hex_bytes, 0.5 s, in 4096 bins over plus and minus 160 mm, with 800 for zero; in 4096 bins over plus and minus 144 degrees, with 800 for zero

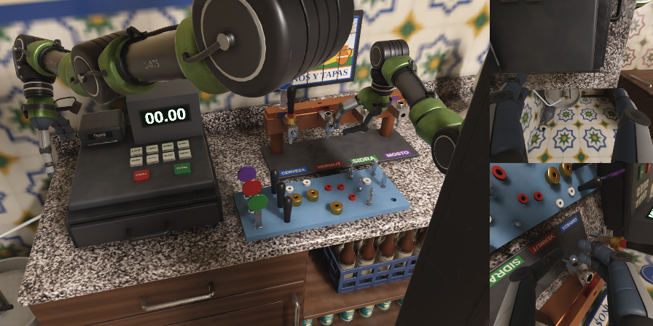R 259 610 971, -66 75 4, -75 -66 9, 20, tips 0 -19 146, 12 18 147, -12 18 147. L -478 537 785, 0 100 0, 9 0 -100, 126, tips 0 75 145, 12 -74 147, -12 -74 147. Base. Camera 1687, -2 60 80, 100 4 0

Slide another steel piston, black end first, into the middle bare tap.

8725ED81A7DE7039C0D658008008008008008008008008008008008008008008000008008008008008008008008008007FC7FF800
